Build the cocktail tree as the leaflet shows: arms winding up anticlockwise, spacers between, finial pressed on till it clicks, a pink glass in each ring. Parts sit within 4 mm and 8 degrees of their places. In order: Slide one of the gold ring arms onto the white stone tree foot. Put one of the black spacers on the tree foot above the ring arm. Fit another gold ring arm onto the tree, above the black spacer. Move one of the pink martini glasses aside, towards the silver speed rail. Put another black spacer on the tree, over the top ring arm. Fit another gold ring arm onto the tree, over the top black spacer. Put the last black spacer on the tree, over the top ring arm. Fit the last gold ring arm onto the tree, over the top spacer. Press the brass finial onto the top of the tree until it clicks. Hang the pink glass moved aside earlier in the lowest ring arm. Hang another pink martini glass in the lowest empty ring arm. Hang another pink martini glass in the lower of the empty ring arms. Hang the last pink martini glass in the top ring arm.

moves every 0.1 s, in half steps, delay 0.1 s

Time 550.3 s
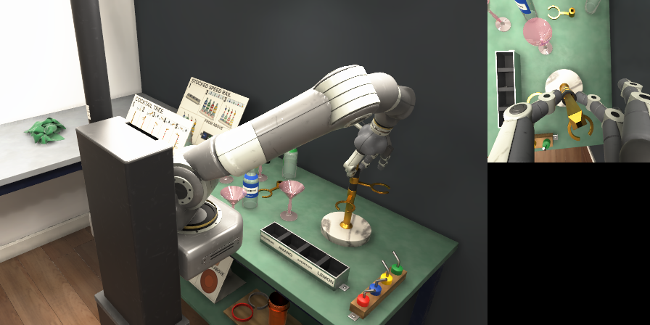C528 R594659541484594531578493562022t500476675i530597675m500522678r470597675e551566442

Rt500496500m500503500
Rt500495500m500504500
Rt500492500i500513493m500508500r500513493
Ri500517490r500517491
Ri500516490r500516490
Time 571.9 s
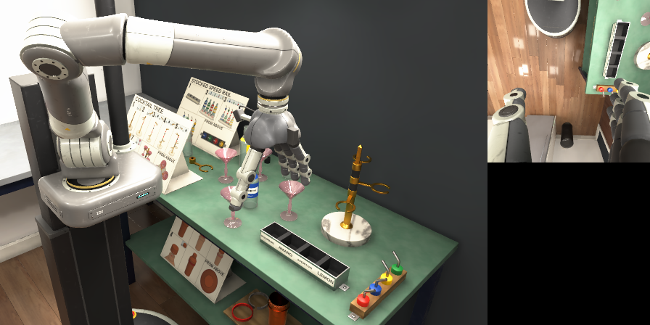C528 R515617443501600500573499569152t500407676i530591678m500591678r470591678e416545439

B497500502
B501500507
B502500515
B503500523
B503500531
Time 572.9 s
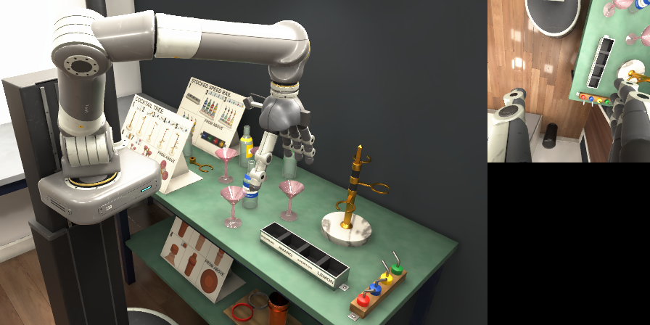C528 R525617468501600500559499580152t500407676i530591678m500591678r470591678e428545446

R500500502 B506500567
B507501571
B507501575
B507501577
B508501579
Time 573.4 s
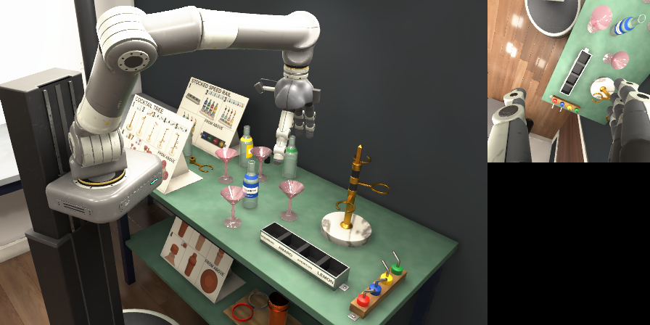C528 R534617508500600500533499594152t500407676i530591678m500591678r470591678e450545460

B508501580
B508501581
B507501580
B507501579
B507501576
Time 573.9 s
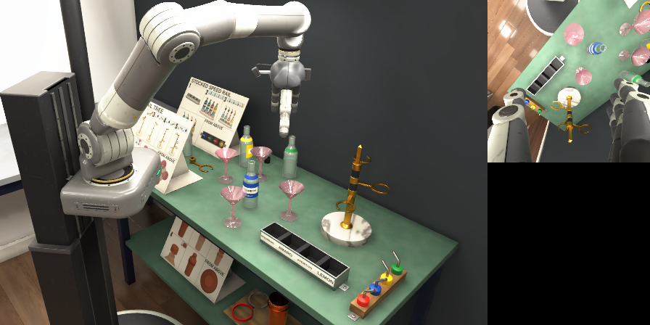C528 R532617547500600500505500600152t500407676i530591678m500591678r470591678e463545475

B507501574
B507501571
B507501567
B506501562
B505501556
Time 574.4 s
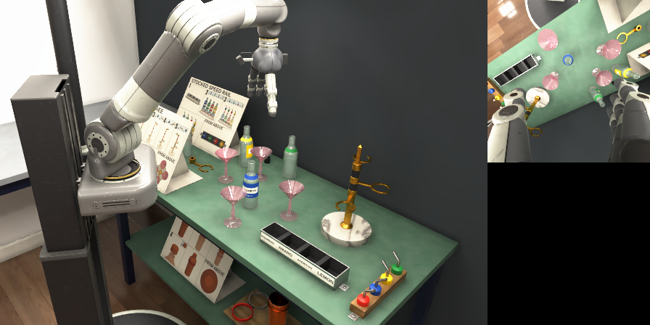C528 R517617587500600500475500597152t500407676i530591678m500591678r470591678e474545500

B504501550
B504500544
R502500499 B503500537
B503500530
R501500497 B502500523
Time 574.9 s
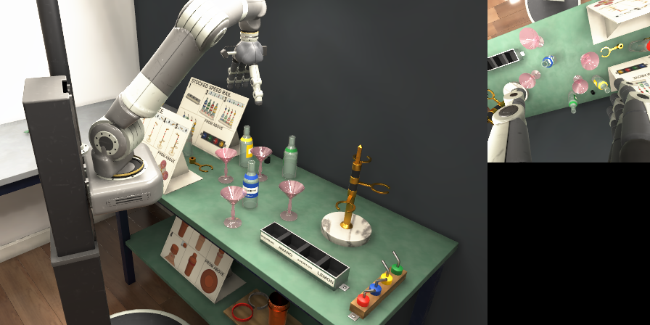C528 R504617607500600500458500591152t500407676i530591678m500591678r470591678e476545512

B501500515
R501500497 B500500507
hold
hold
hold
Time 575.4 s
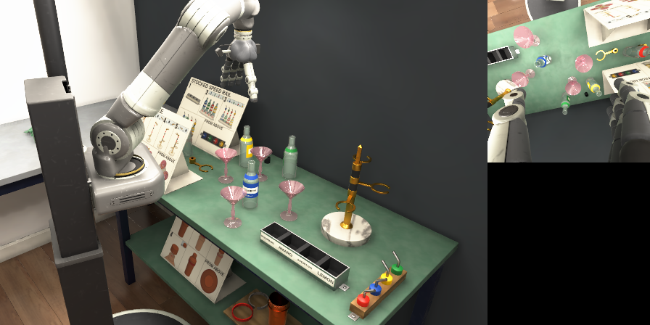C528 R501617610500600501455500589152t500407676i530591678m500591678r470591678e477545514

hold
E511500
E537501
E570503
E602504
E622504
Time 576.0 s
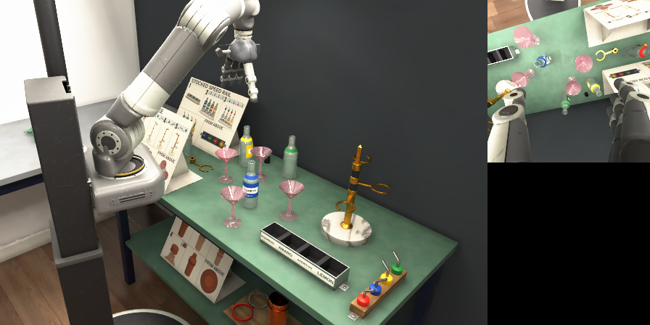C528 R501617610500600501455499589152t500407676i530591678m500591678r470591678e477545514

E627504
E615504
E590503
E555502
hold
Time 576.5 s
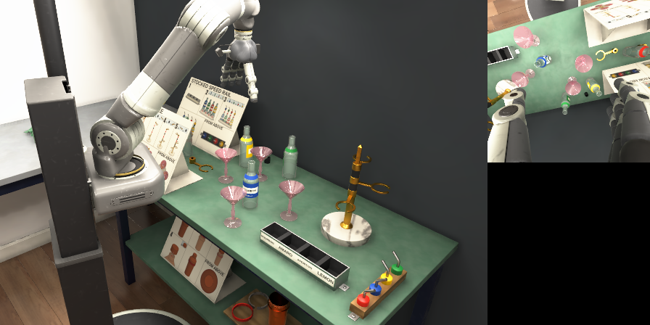C528 R501617610500600501455499589152t500407676i530591678m500591678r470591678e477545514

hold
hold
hold
hold
hold
R512508507500498500500t500505500i500495500m500496500r500495501
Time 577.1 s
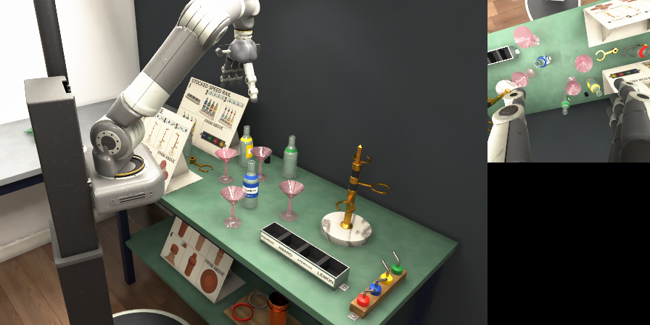C528 R501617610500600501455499589152t500407676i530591678m500591678r470591678e477545514

R526514519502496501500t500512500i500488500m500488500r500487501
R536520525503496499500i500488500
R541524528503496499500t500509499i500489499m500490499r500489499
R544526532504494500500t500508499i500489499m500490499r500490499
R549530535504494500500t500507500i500488500m500489500r500490500
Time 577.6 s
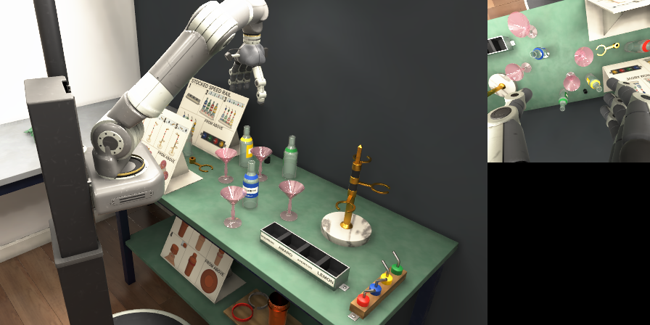C528 R510623617499600503451497587131t500421676i530574678m500575678r470574678e483551521

R552530537503494499500t500507500i500487500m500488500r500488500e534538533
R552530537506492499500t500507499i500487500m500488500r500488500e534540533
R552532537506492499500t500508499i500487500m500488500r500489500e526540533
R550534536506494499500t500508499i500487500m500488500r500488500e524540536
R547536539506494499500t500509500i500487500m500488500r500488500e523540535
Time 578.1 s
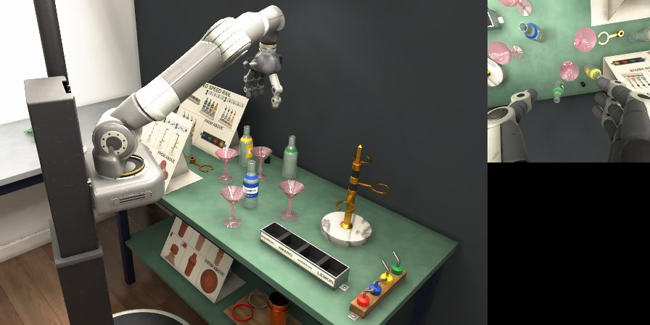C528 R524631627498600506446495584105t500430676i530556678m500559678r470559678e490560529

R542536538503494499500t500510500i500488500m500488500r500488500e522542537
R538540538503494499500t500511500i500488500m500488500r500488500e519542538
R532546539506494499500t500511500i500488500m500488500r500488500
R524550536506494499500t500511500i500488500m500488500r500488500
R517552537503496499500t500510500i500495500m500488500r500489500
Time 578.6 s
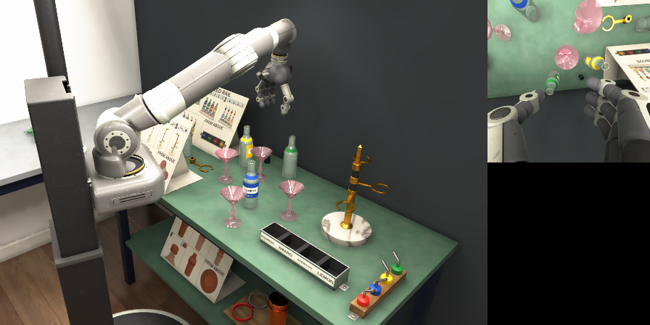C528 R534643638498600509441492580074t500444676i530538678m500541678r470541678e496572540

R511554535503496499500t500512500i500495500m500495500r500495500
R505556534503496499500t500512500m500495500r500496500
R503556530503498499500t500512500m500498500
R498556529503498499500t500512500
R494556532t500502500i500498500m500498500r500497500e508540521
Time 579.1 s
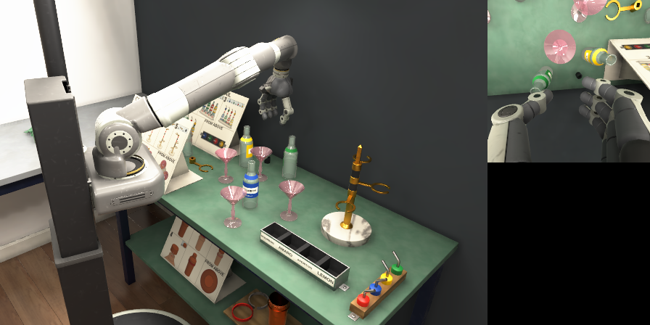C528 R536660648497599510438490578047t500461676i530532678m500532678r470532678e498584551

R494556529503498499500t500502500i500499500m500499500r500499500
R494554529503496499500t500502500m500499500r500499500
R495552527t500507499i500498500m500498500r500498500
R495554527503498499500t500501500i500500501m500500499r500500499
R496554526t500504499i500498500m500498500r500498500
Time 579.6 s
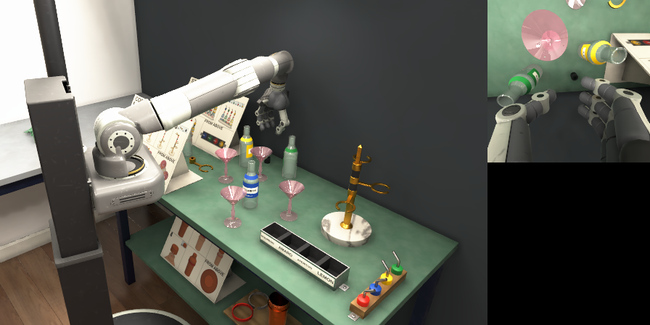C528 R534674656497599511436489576041t500465676i530530678m500530678r470530678e499593557

R496552521502498501500t500501500i500501500m500502500r500502500
R494550520
R496548518501498498500
R496546514i500501500m500501500r500501500e501534510
R498540511
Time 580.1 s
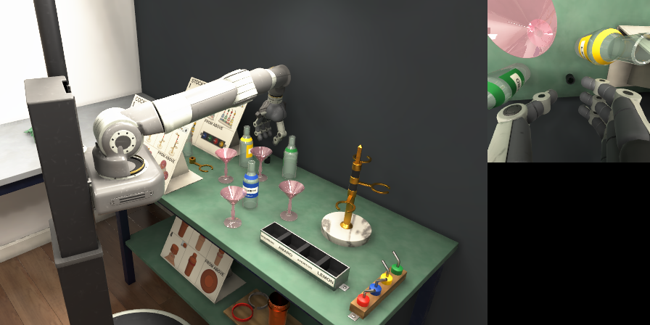C528 R533688661496599512435488575041t500467675i530531678m500532678r470531678e498602563

R497538508
R497530508
R499524506
R501520503
R499516502
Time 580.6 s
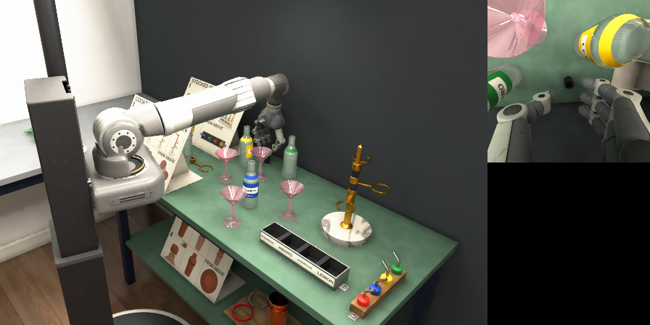C528 R533697664496599512435488575041t500467676i530531678m500532678r470532678e497609566

R499508502
R500502500
hold
hold
R499520502502498501500
R497542505
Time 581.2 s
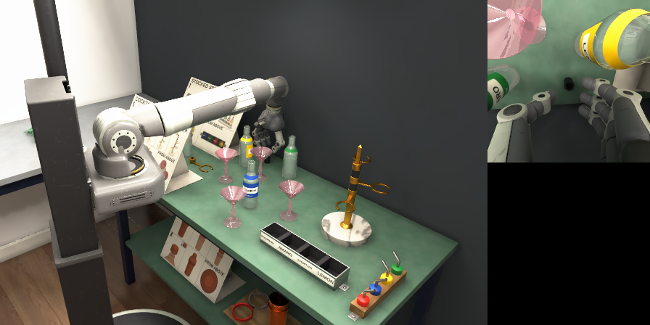C528 R532701664496599513435488575041t500467676i530531678m500532678r470532678e497611566

R497552505
R496550507t500503500i500496500m500496500r500496500
R497542505t500511500i500488500m500489500r500488500
R500534504t500511500i500488500m500489500
R499518502t500511500i500494500m500489500r500490500
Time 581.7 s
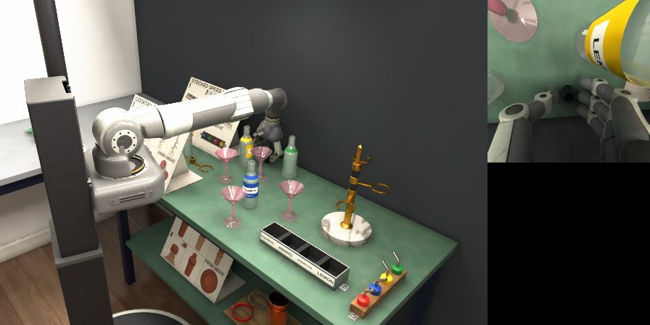C528 R532712665496599513435487575030t500472676i530525678m500526678r470525678e496618569

R500506500t500505498i500497499m500497499r500497499
Rt500512496i500494498m500493498r500495498
Rt500520491i500490496m500488495r500492496
Rt500520491i500490496m500487495r500491496
Rt500519492i500492497m500483494r500492497
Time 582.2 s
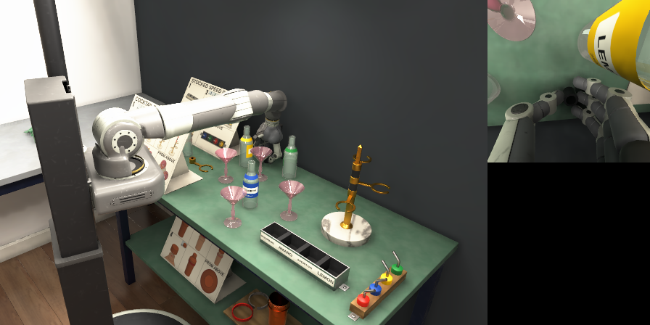C528 R532714666496599513435487575020t500481674i530514675m500525678r470515675e495619570

R500496500t500515494m500480494r500496499
R499476497t500513495i500498500m500478493
R501454494t500513495i500499500m500476492r500499500e510478487
R504436490i500499500r500499500
R505428489
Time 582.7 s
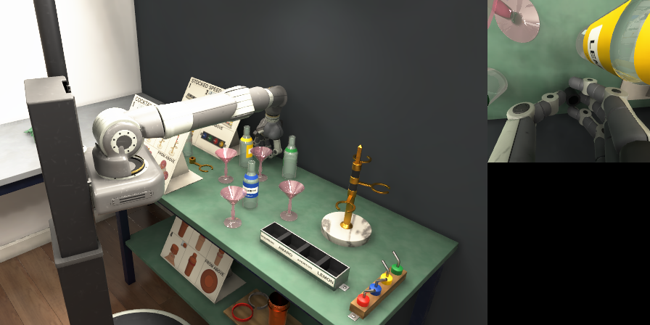C528 R532707665496599513435487575020t500484673i530508674m500527679r470509674e497616568

R502426489
R502428489
R505426489
R506426487499502502500
R510424476499506502500e503458476
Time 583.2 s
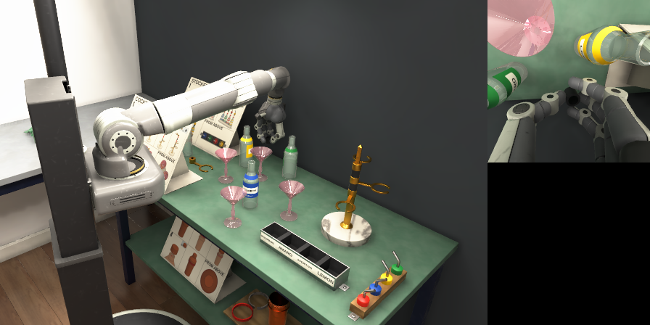C528 R533684661496599513435487575020t500483673i530508673m500527679r470508674e498601562

R517424466500508500500e509456463
R524424451500514500500e511452453
R529428438499518502500
R535436430499522502500
R539444423500524500500
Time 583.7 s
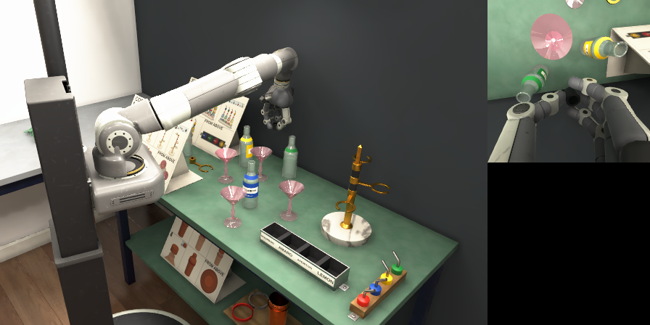C528 R539666649498599514445487582020t500483673i530508673m500527679r470508674e500590551

R542450418499526502500
R543456416499528502500t500514495i500499500m500475491r500499500e505468435
R544462414499528502500e505474432
R544466412499528502500e500472436
R544468412498528499500e495472440
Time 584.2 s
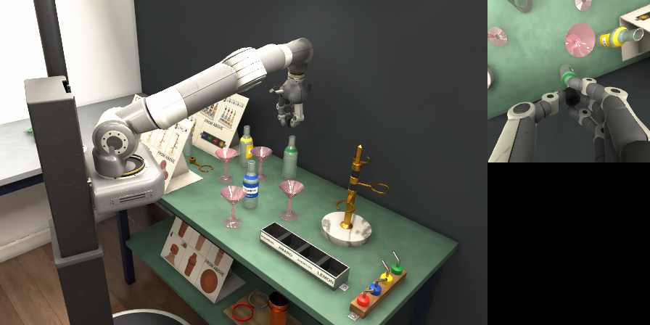C528 R551653626501599514468487594020t500483674i530507673m500527679r470508674e502579532

R544468412498528499500t500512496i500500501m500476492r500500501e494476442
R544468412499528502500t500510496i500501501m500479493r500501501
R545468413499528502500t500509497i500502501m500481494r500502501
R545470413500528500500t500508497i500503501m500482495r500502501
R545468413498528499500t500506498m500483495r500503501e490482456
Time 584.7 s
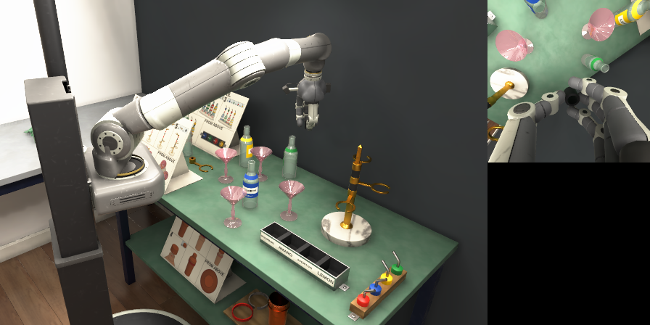C528 R564644601505599513495487599020t500482675i530508674m500526679r470509674e500571516

R544468412497528501500t500505498i500503501m500484495r500503501e491488461
R545468413499528502500t500504498i500503501r500503501
R545468413500530500500t500505499m500483495
R545468410498530499500t500507498i500501501
R544468412498528499500t500511497i500499500m500483495r500499500e493494477
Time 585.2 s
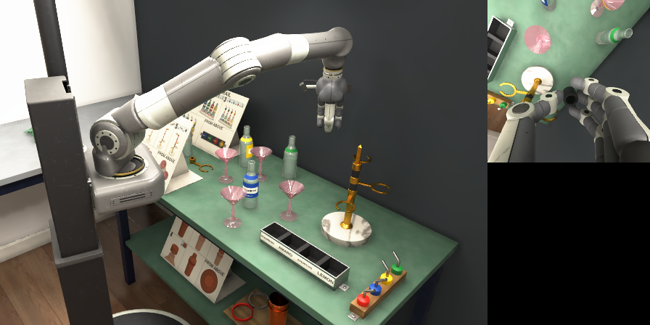C528 R577635576508599511523487596021t500479676i530512676m500523678r470512676e496567505

R544468414500528500500t500512496m500485495e498500480
R545468413499528502500t500511496e497500486
R544464414497528501500t500509497i500500501m500486496r500500501e499500494
R542466418498526499500t500507498i500501501m500487496r500502501
R539472423498524499500t500506498i500502501m500488497
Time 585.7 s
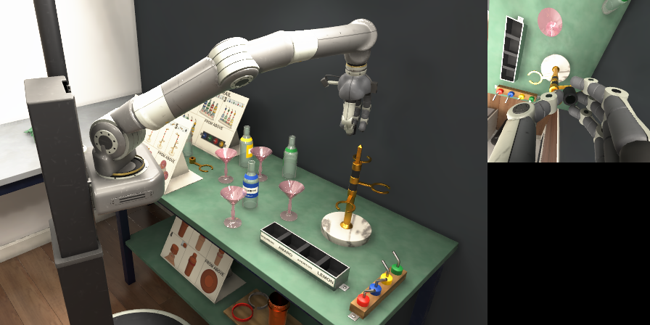C528 R590625549511599508551488585021t500479676i530511677m500523679r470512676e495566500

R529492443500520500500t500504498i500502500m500490497r500503500
R520510465500512500500t500503499i500503501m500491498r500503501
R512514481498506499500t500503499i500503501m500492498
R504506493t500505498i500501500m500490497
R499500497t500508498i500499500m500489497r500499500
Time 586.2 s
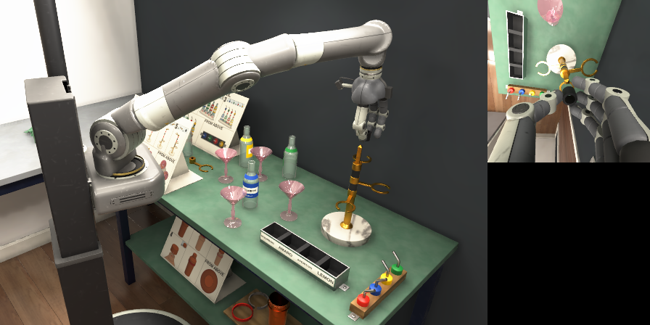C528 R596625540511599506560488579022t500478676i530514677m500523679r470515677e496568499

hold
R500500500
Rt500506498m500490497
Rt500504498i500501500m500491497r500501500
Rt500503498i500502500m500492497
R499500502t500503499m500493498r500502500
